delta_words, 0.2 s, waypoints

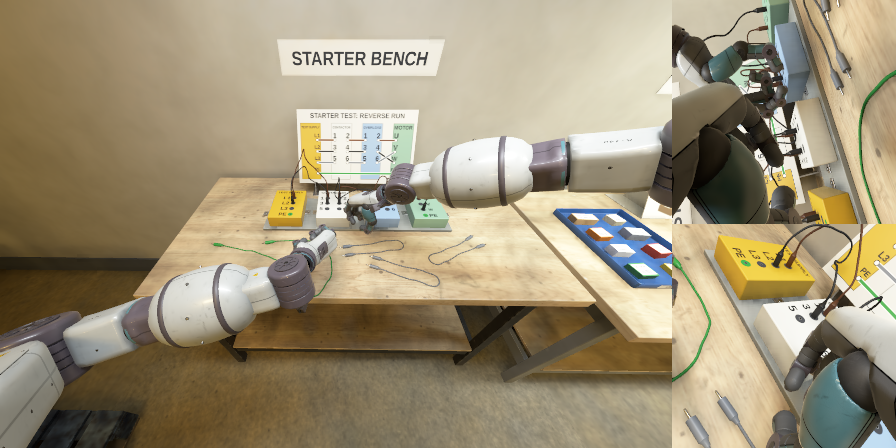R 77 545 570, -5 100 -4, -62 0 78, 12, tips 24 35 134, 26 81 136, 8 54 93. L -83 499 481, -45 42 79, -86 5 -51, 11, tips 24 -36 133, 26 -81 135, 9 -55 92. Base. Head 0 43. Camera 623, 0 68 73, 100 0 0

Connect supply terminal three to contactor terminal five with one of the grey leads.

R left 5 down 4 near 5 open 1t500500500i500500500m500500500 L right 0 close 1t500500500i500500500m500500500 B500500500 E501500
